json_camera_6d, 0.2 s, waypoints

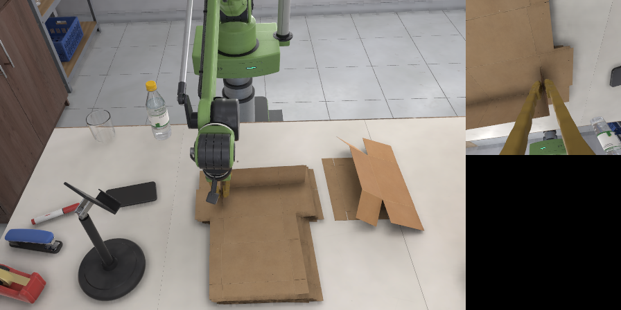R -32 101 1074, 3 43 90, -100 7 0, 3. Camera 917, -5 -69 -72
{"arm": {"position": [-0.032, 0.101, 1.074], "rotation": [0.065, 0.902, -0.428, -0.998, 0.070, -0.003], "gripper": 0.003}}

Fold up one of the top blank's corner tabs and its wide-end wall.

{"arm": {"position": [-0.032, 0.102, 1.075], "rotation": [0.065, 0.899, -0.432, -0.997, 0.071, -0.003], "gripper": 0.036}}
